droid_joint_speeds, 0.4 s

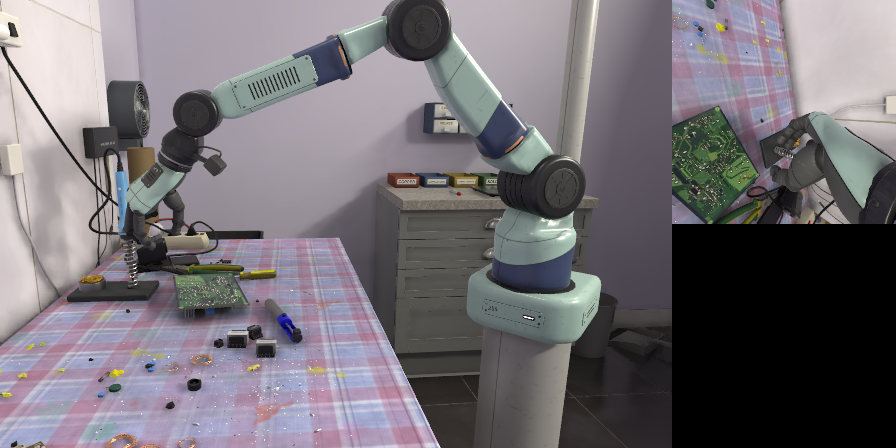R joints 36 46 -13 67 4 39 -41, 504 -514 136, -36 -33 -87, 92 -26 -28, 34, tips 15 22 124, 24 71 125, 6 71 125, -10 40 66, -21 39 59. Camera 967 258 347, -76 -61 -22, -62 78 1

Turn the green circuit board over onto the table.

[0.11, 0.41, -0.02, -0.58, 0.16, 0.72, 0.44, 0.64, 0.000, 0.000, 0.000, 0.000, 0.000, 0.000, 0.000, 0.000, 0.000, 0.000, 0.000, 0.000, 0.000, 0.000, 0.000]
